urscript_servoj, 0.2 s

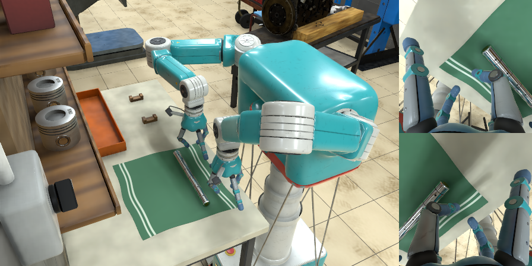R joints 83 45 -69 129 88 -92 -82, 322 -112 43, 0 0 -100, -100 -5 0, 24, tips 0 -23 121, 95 0 109, 0 15 119, -95 0 110. L joints 121 46 -110 131 -78 53 100, 311 115 45, -1 0 -100, 100 3 -1, 35, tips 0 24 123, 94 0 111, 0 -24 123, -92 0 112. Torso joints 331. Base. Camera 666 783 814, -30 -74 -60, -93 37 1
servoj([1.4446, 0.7809, -1.2113, 2.2498, 1.5431, -1.5980, -1.4384]) # right
rq_move(206) # right
set_thumb([0.000, -0.023, 0.121]) # right
set_index([0.095, 0.000, 0.109]) # right
set_middle([0.000, 0.015, 0.119]) # right
set_ring([-0.095, 0.000, 0.110]) # right
servoj([2.1120, 0.7965, -1.9168, 2.2884, -1.3583, 0.9300, 1.7508]) # left
rq_move(185) # left
set_thumb([0.000, 0.024, 0.123]) # left
set_index([0.094, 0.000, 0.111]) # left
set_middle([0.000, -0.024, 0.123]) # left
set_ring([-0.092, 0.000, 0.112]) # left
set_torso([0.331])
set_base([0.000, 0.000, 0.0000])

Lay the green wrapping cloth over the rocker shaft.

servoj([1.4362, 0.7798, -1.2186, 2.2505, 1.5305, -1.5938, -1.4385]) # right
rq_move(201) # right
set_thumb([0.000, -0.025, 0.123]) # right
set_index([0.096, 0.000, 0.108]) # right
set_middle([0.000, 0.024, 0.123]) # right
set_ring([-0.096, 0.000, 0.109]) # right
servoj([2.1042, 0.7883, -1.9223, 2.2876, -1.3735, 0.9234, 1.7616]) # left
set_index([0.097, 0.000, 0.108]) # left
set_ring([-0.096, 0.000, 0.108]) # left
